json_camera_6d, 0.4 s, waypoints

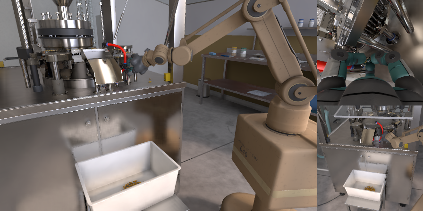R -157 -198 1063, -77 18 62, 38 90 21, 14, tips 0 -21 107, 12 7 110, -15 8 110. Camera 1236, 0 -94 -34
{"arm": {"position": [-0.157, -0.198, 1.063], "rotation": [0.517, -0.397, 0.758, 0.380, 0.900, 0.212], "gripper": 0.014, "thumb": [0.000, -0.021, 0.107], "index": [0.012, 0.007, 0.110], "middle": [-0.015, 0.008, 0.110]}}

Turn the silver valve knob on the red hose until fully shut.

{"arm": {"position": [-0.158, -0.196, 1.064], "rotation": [0.623, -0.406, 0.669, 0.171, 0.905, 0.390], "gripper": 0.025, "thumb": [0.000, -0.024, 0.109], "index": [0.020, 0.012, 0.109], "middle": [-0.020, 0.012, 0.109]}}
